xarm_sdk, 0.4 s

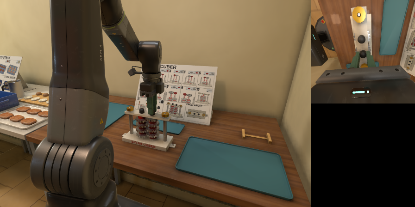R 458 13 148, 0 0 -100, 100 1 0, 20. Base. Camera -153 -271 443, 85 37 -37, 40 -92 -1
arm.set_servo_cartesian([458.4, 13.2, 148.2, -180.0, 0.0, 90.5])
arm.set_gripper_position(153)
base.move(0.0, 0.0, 0.0)

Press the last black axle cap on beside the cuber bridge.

arm.set_servo_cartesian([458.6, 14.2, 152.7, -179.9, 0.0, 91.0])
arm.set_gripper_position(246)
